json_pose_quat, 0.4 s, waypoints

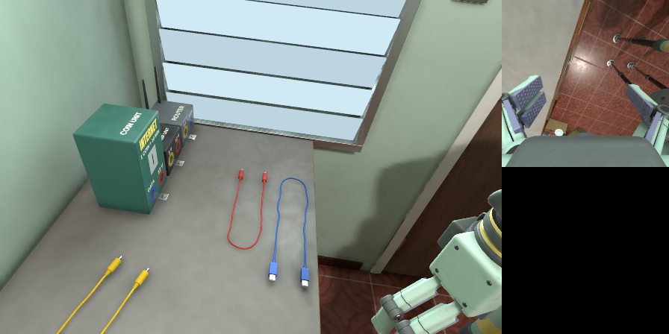R 443 -81 245, 2 2 -100, -100 -9 -2, 120. Base. Camera 707 19 597, -19 -73 -65, -98 18 8
{"arm": {"position": [0.443, -0.081, 0.245], "rotation": [0.015, -0.737, 0.676, 0.001], "gripper": 0.120}, "base": [0.000, 0.000, 0.000]}

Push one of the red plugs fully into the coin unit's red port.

{"base": [0.001, -0.004, -0.008]}
